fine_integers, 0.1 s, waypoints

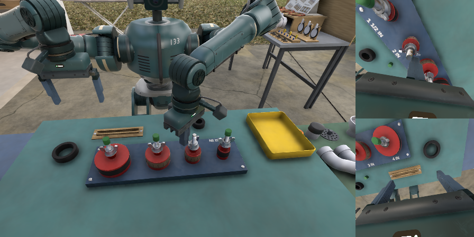R 388 -234 187, 0 0 -100, -1 -100 0, 110. L 493 53 96, 0 0 -100, 70 -71 0, 0. Base. Camera 837 -4 473, -76 8 -65, 10 99 1
38832,-23446,18667,31400,-130,20,11000,49266,5253,9582,29044,11897,-41,0,0,0,0

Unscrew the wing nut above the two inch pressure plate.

38823,-23442,18679,31419,-3,2,11000,51476,5585,9582,29079,11937,2,0,70,35,1
